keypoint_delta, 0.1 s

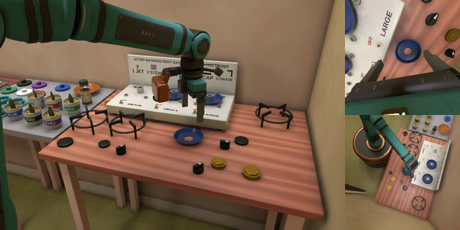R 55 424 802, 0 100 0, 36 0 -93, 110. Camera 522, -1 48 88, 100 2 0

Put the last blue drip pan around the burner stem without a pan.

R489540478500501499500500499
